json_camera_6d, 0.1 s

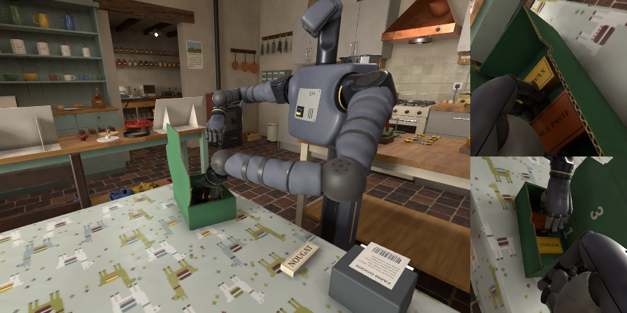R -65 -38 1000, 1 95 30, -18 30 -94, 0, tips 21 44 80, 18 47 124, 6 43 75, -10 40 66, -22 39 60. L -97 176 813, -18 96 21, 42 27 -87, 53, tips 15 -13 124, 21 -81 125, 3 -81 126, -13 -81 122, -27 -77 109. Base. Camera 433, -1 -95 -30
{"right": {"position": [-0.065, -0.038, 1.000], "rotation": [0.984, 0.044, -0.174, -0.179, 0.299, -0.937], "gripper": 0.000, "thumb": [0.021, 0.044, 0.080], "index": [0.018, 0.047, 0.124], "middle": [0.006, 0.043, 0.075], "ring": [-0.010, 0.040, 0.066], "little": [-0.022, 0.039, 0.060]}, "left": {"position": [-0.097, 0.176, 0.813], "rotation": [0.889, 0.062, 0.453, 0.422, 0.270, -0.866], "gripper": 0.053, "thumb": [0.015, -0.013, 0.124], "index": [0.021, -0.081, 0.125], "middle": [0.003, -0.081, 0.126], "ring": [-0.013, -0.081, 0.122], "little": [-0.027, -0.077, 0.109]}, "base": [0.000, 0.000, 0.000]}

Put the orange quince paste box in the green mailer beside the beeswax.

{"right": {"position": [-0.065, -0.038, 1.000], "rotation": [0.984, 0.044, -0.174, -0.179, 0.299, -0.937], "gripper": 0.000, "thumb": [0.021, 0.044, 0.081], "index": [0.017, 0.048, 0.124], "middle": [0.007, 0.044, 0.075], "ring": [-0.010, 0.040, 0.066], "little": [-0.022, 0.038, 0.061]}, "left": {"position": [-0.097, 0.178, 0.813], "rotation": [0.890, 0.061, 0.452, 0.422, 0.266, -0.867], "gripper": 0.057, "thumb": [0.015, -0.010, 0.124], "index": [0.021, -0.084, 0.125], "middle": [0.003, -0.084, 0.126], "ring": [-0.013, -0.084, 0.122], "little": [-0.027, -0.080, 0.109]}, "base": [0.000, 0.000, 0.000]}
